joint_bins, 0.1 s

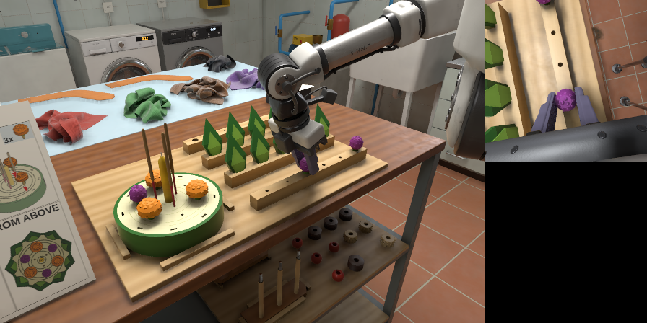R joints 67 102 -105 132 -100 91 -24, 590 -107 900, 0 -38 -93, -100 1 0, 28. Torso joints 678. Base. Camera 153 367 1273, 71 -50 -50, -59 -81 -3

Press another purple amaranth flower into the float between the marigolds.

128 129 129 128 129 128 128 1 128 128 128 128
